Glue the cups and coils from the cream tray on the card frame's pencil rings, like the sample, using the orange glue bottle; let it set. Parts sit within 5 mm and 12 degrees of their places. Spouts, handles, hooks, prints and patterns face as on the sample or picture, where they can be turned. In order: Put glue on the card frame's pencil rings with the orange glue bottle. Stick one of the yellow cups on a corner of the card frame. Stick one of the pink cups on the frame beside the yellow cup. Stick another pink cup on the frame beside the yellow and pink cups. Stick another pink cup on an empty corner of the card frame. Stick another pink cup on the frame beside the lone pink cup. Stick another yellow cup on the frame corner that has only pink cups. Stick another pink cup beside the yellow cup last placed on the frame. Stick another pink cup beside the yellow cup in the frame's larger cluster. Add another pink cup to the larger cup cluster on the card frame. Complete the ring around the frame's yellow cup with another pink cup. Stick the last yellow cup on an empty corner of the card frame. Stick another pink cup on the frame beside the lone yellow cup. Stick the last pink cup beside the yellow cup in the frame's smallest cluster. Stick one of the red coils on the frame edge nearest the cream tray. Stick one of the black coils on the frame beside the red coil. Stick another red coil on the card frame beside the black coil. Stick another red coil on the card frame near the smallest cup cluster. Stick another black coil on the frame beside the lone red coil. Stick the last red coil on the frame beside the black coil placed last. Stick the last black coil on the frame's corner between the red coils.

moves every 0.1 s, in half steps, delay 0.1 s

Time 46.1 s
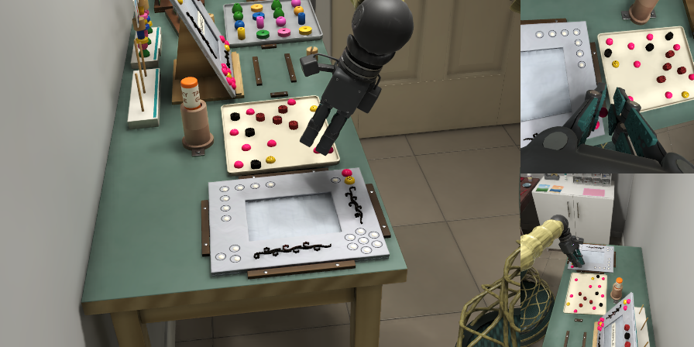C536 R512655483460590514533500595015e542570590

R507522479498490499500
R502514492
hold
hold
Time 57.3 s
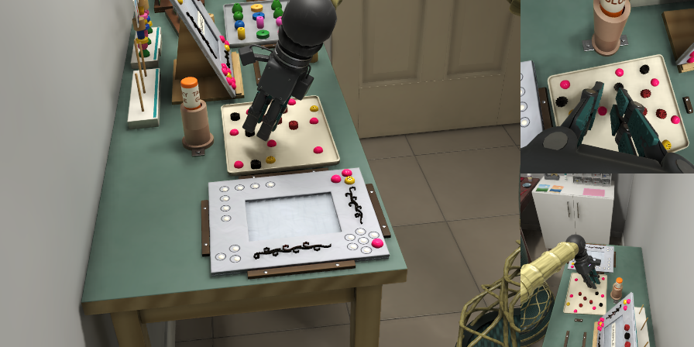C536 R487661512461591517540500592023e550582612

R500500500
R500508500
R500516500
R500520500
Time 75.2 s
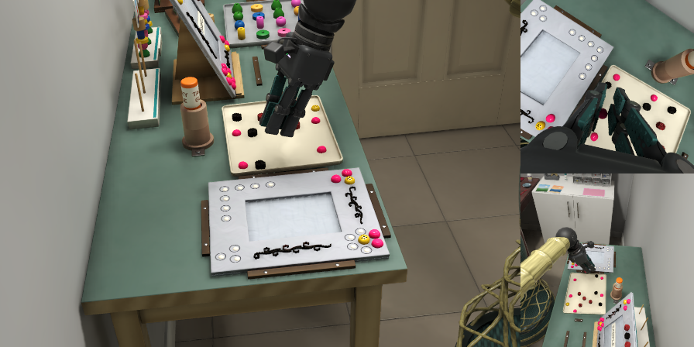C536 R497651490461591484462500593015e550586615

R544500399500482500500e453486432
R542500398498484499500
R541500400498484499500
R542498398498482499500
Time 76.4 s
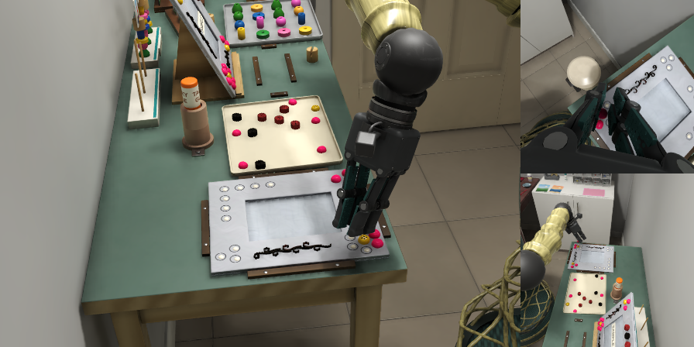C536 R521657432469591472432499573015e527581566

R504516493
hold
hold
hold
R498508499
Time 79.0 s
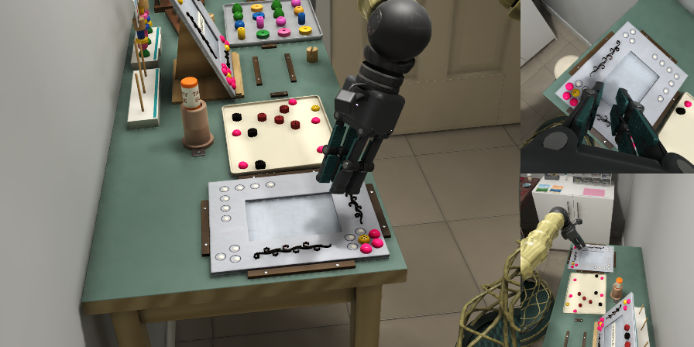C536 R516651459462590480453500588023e539578592

R479500611500532500500
R480502611502532501500e550504577
R479506609502532501500e550510573
R480514605503534499500e545514567
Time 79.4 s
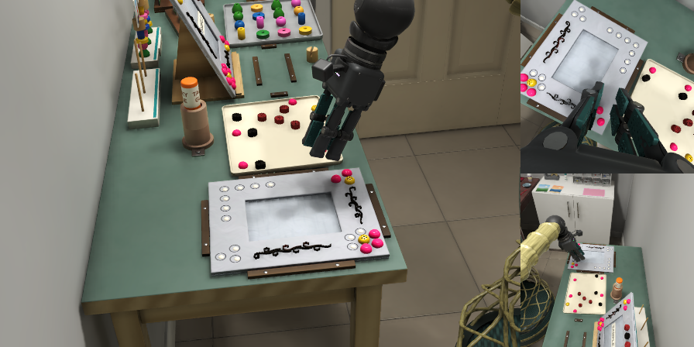C536 R511651483459590489475501597023e550579609

R483524591503534499500
R487534572502532501500
R493536542502524501500
R498530518502516501500
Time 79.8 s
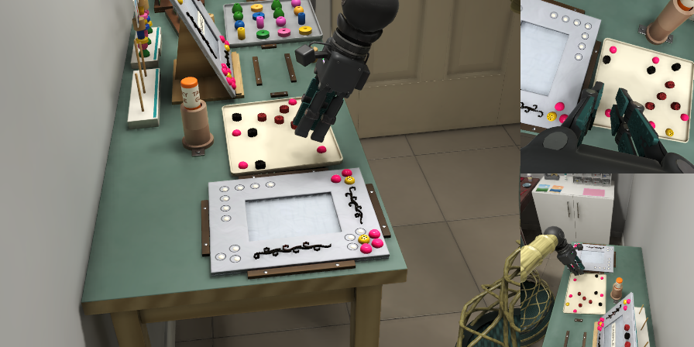C536 R508657501458591499499500600023e555582618

R498518506502510501500
hold
hold
hold
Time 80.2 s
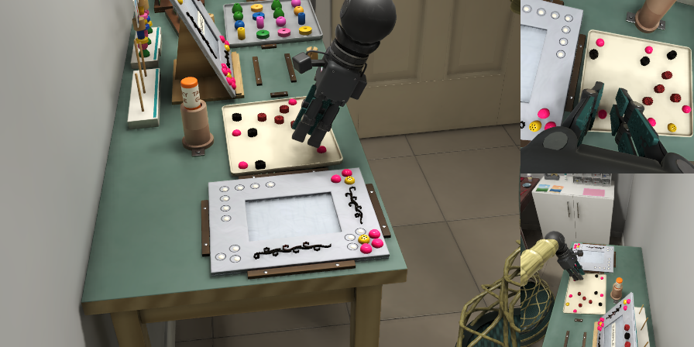C536 R507660503457590502505500600023e555582617

R506508500
R512518502
R510520501
R504518501
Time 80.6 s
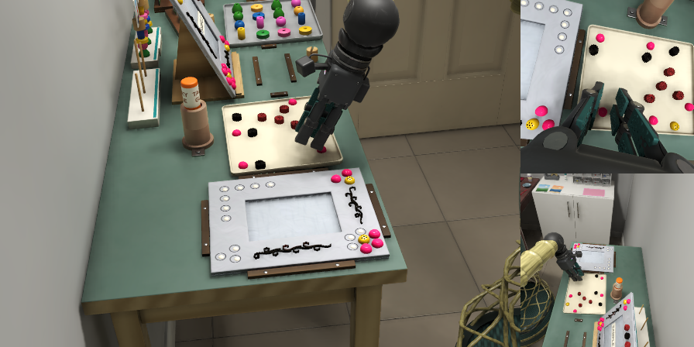C536 R509663503457590502505500600023e554583617

R500516500
R500510500
R501504498
R501502498
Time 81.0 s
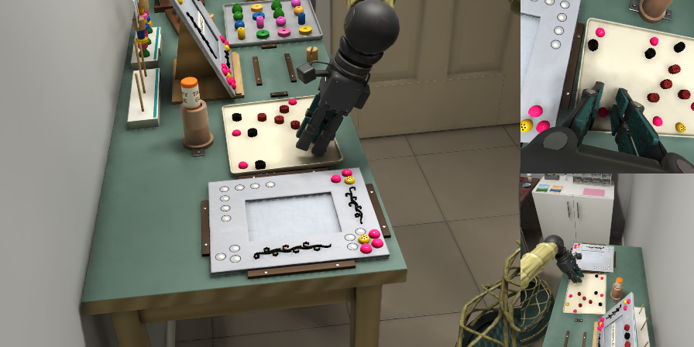C536 R509666503457590502505500600023e553584617

R501502498500500500490
hold
hold
hold
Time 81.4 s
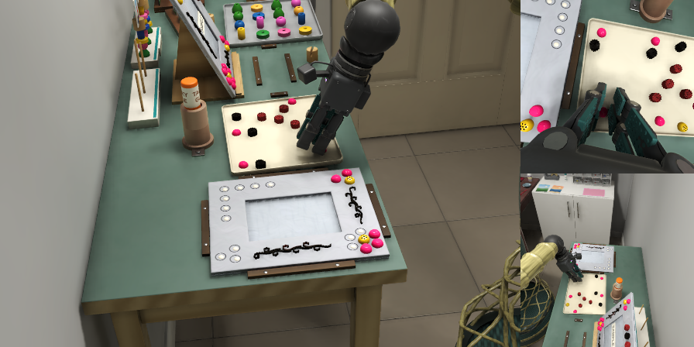C536 R509666503457590502504500600015e553584617

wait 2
R500488500e503502505
R501474498
R501454490
R502442473
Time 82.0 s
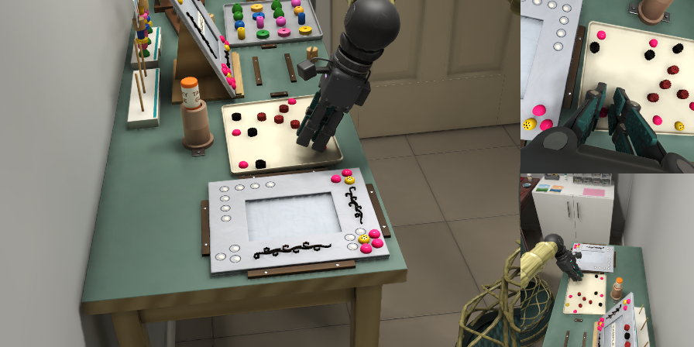C536 R509662503457590502505500600015e554582617

R504448442
R506462416e460464424
R508478397
R509490394
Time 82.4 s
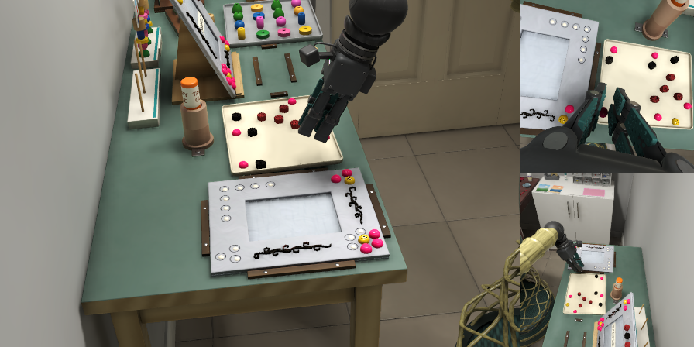C536 R511652489458591502505500600015e548574602

R511498394
R511500394498502499500e454484395
R509500394e456492395
R509500394
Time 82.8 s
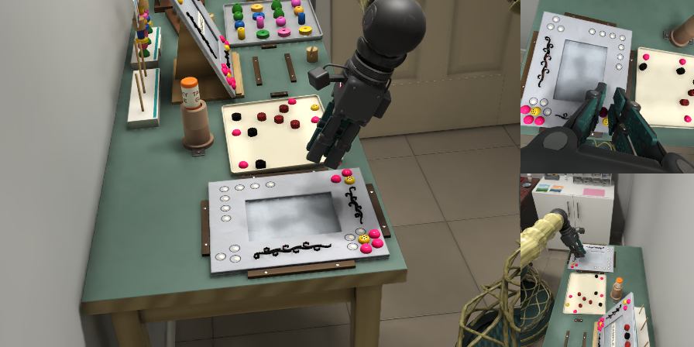C536 R513651466458591503506500600015e538569579

R511504396
R510510398
R508520412
R505528432
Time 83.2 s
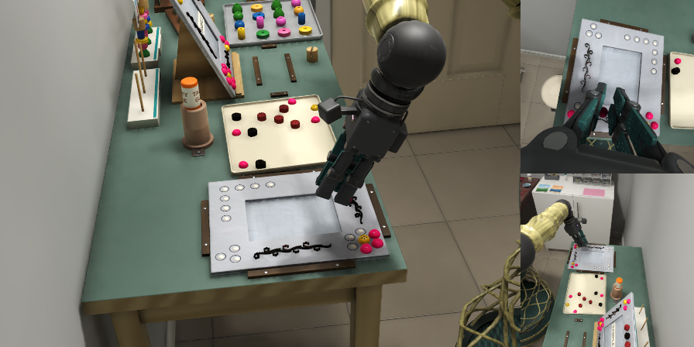C536 R515653444458591503506500600015e532568556

R505530459
R502526480e487516477
R502516494e492512493
R500506500500500500500e496506499
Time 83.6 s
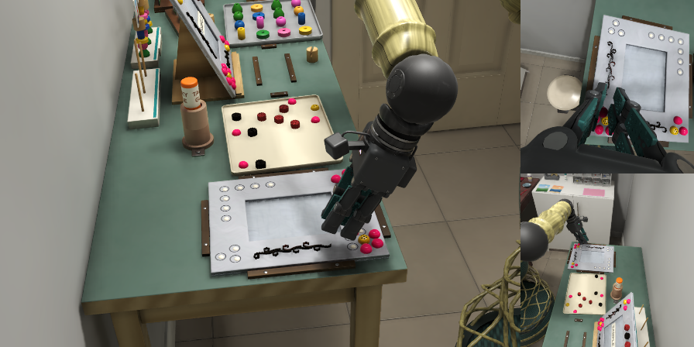C536 R516659436458591502506500600015e529570549

hold
hold
R500508500
R502516501
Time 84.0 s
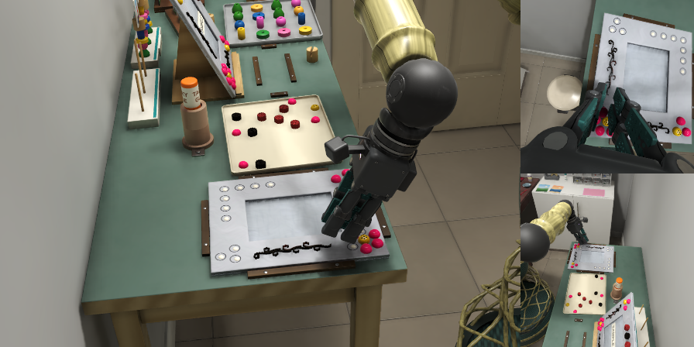C536 R516660436458591503506500600015e529571549

R502520501
R500518500
R500514500
R500508500
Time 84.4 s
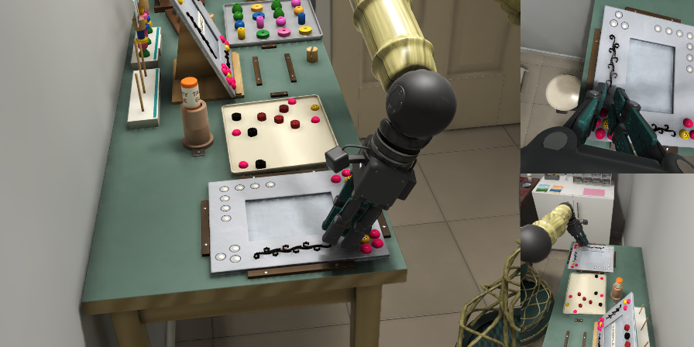C536 R516664436458591503506500600015e528572548

R500504500
R500502500500500500504
hold
hold
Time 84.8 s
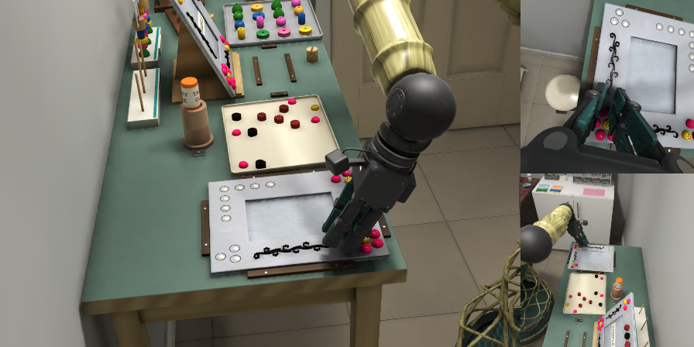C536 R516664436458591503506500600019e528573548

hold
R500498500
R500486500
R499472502
R499456516500504500500
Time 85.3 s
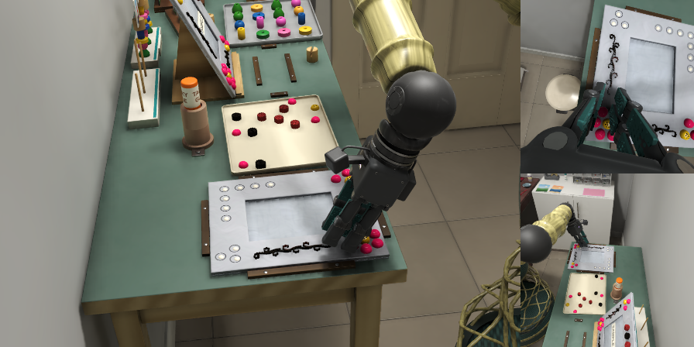C536 R516661436458591503506500600019e529571549

R499448535500506500500
R495456566500508500500
R491468592500510500503e527490591
R491482606500510500500e528498602
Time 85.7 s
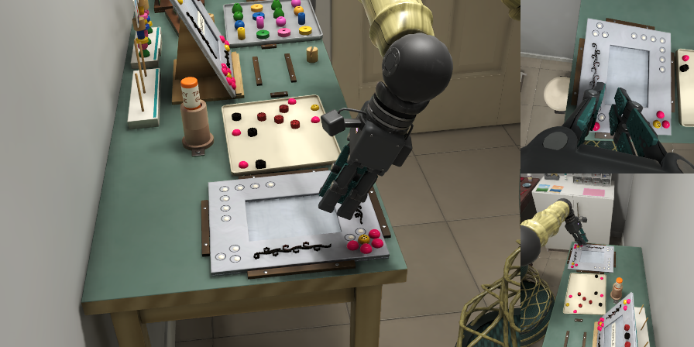C536 R515652450458591505511500599020e534567563

R490494608500512500503e530502600
R491498606500512500500e533504597
R492500607502512501500e538508597
R492500609502512501500e540510595
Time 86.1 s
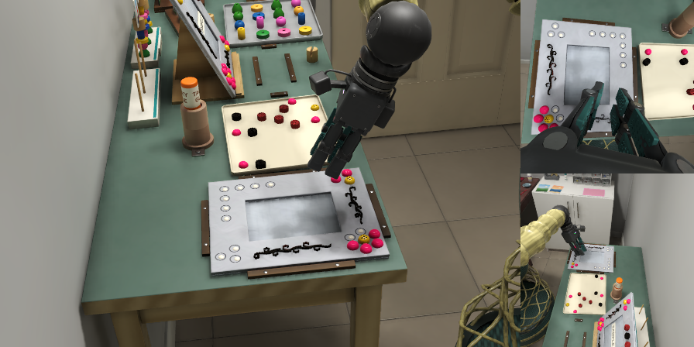C536 R513651473458590508519501598023e541568585

R492502609503512499500e545512595
R490500608501512498500e549514594
R492500607500512500500e554518593
R492500609502512501500e557520588
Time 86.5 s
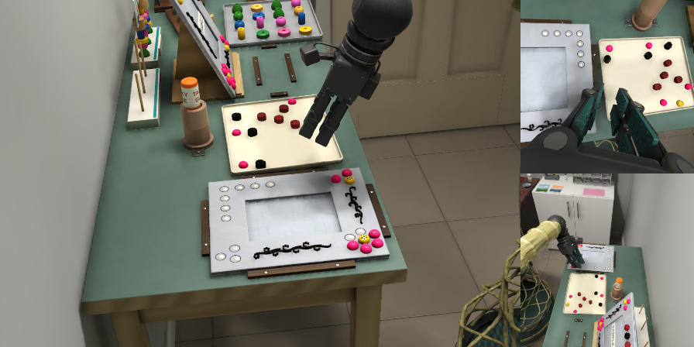C536 R511651496459591511528501596023e552572606

R492502607503512499500e560522587
R491504606503512499500e560526581
R490512602500512500500
R493526586500512500500
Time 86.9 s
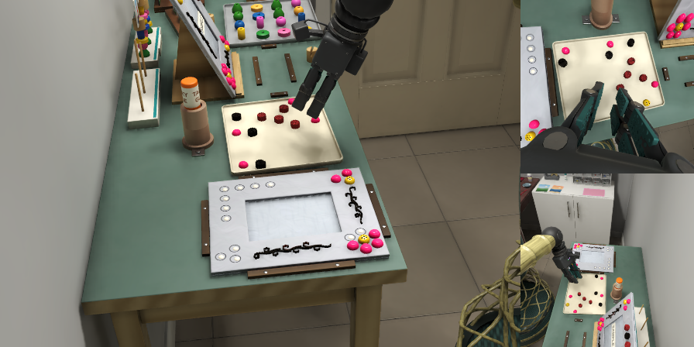C536 R509653519461591515536501593023e565578624

R495534568502512501500
R496534539502510501500
R499528516502506501500
R501518504
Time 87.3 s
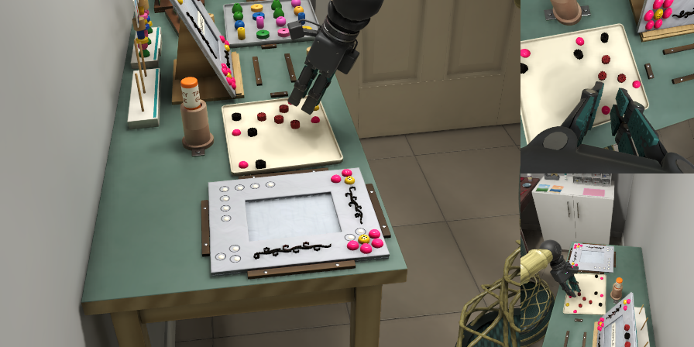C536 R508660529461591518542500591023e569582630

R501506498500502500500
hold
hold
R500500500
hold
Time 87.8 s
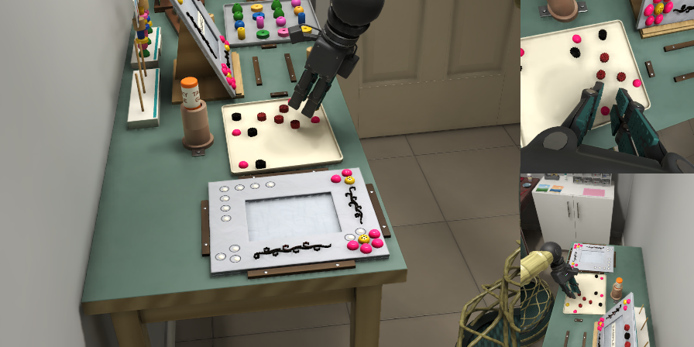C536 R508661530462591518543500590023e569582630

R501504503
R503512505
R502518507
R503520505
R501516503e494514504
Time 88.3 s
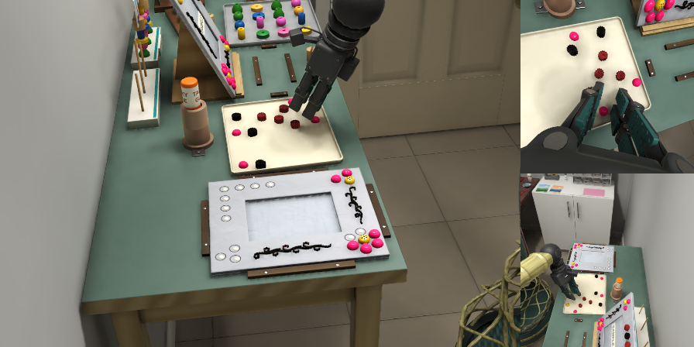C536 R508663531462591518543500590023e569584631

R500512500
hold
R501504498
R501502498500500500490
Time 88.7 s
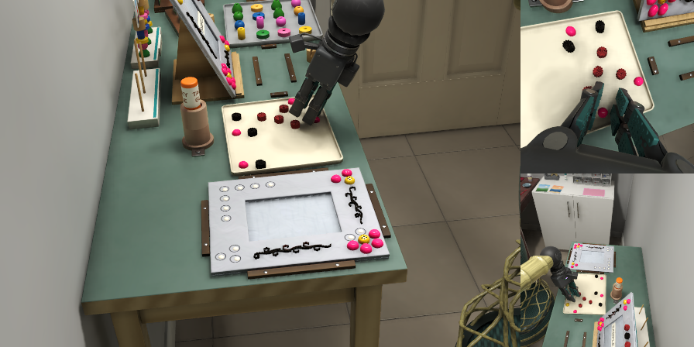C536 R508665531462591518543500590023e568586631

hold
hold
hold
hold
